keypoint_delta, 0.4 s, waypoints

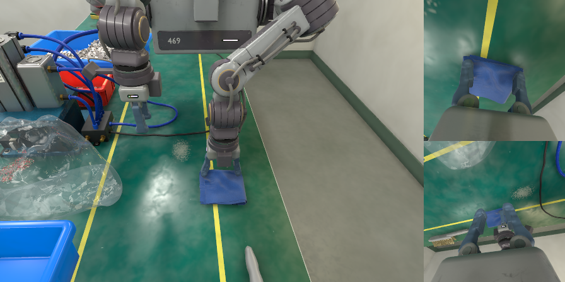R -134 310 414, 0 100 0, -7 0 100, 29. L 34 475 425, 0 100 0, 100 0 5, 70. Base. Camera 494, 1 66 75, 100 -2 0

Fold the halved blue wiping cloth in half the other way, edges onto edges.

R500500500500500500500500500 L516425509499500501499500501 B500500500
